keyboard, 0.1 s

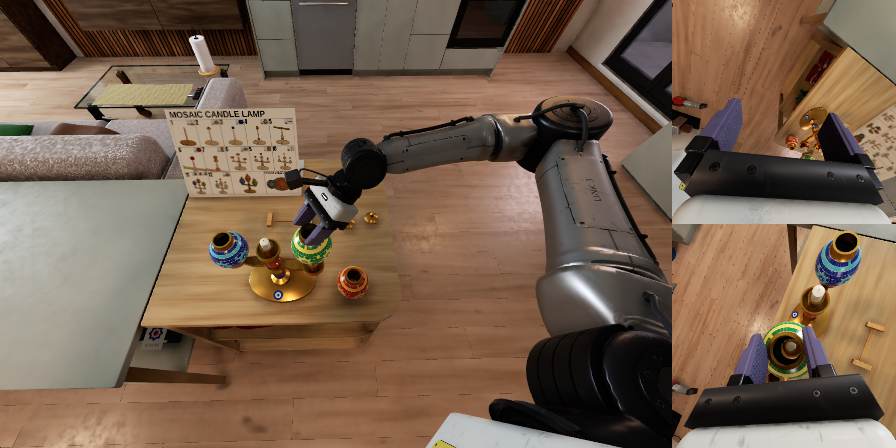R -56 444 271, -60 71 -36, -52 0 86, 44. L -405 309 -81, 0 100 0, -35 0 94, 94. Base. Camera 754, 0 84 54, 100 0 0

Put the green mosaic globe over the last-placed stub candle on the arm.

R> a1 f9 x10
